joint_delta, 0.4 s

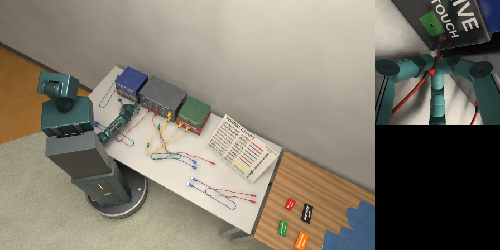R joints 53 -6 108 39 -78 35, 404 -287 834, 59 -58 -56, -41 -81 41, 6, tips 0 -14 152, 5 3 147, -13 7 152. Torso joints 680. Base. Camera -630 -333 2449, 44 -17 -88, -21 -97 8

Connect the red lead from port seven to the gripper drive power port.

R497496537493480527494t500503499i505503503m503498499 B500500500
